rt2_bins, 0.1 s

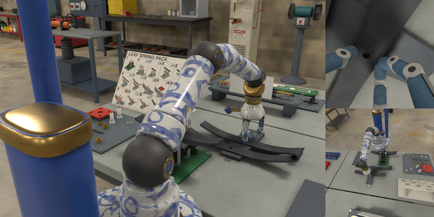R 668 -1 892, 5 0 -100, 100 0 5, 20, tips 0 -43 144, 5 3 146, -4 3 146. Base. Camera -364 -373 1441, 73 57 -38, 61 -79 -2

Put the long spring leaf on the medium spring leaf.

0 128 128 133 128 128 128 178 128 128 128 128 128 128 128 128 128 128 128 128
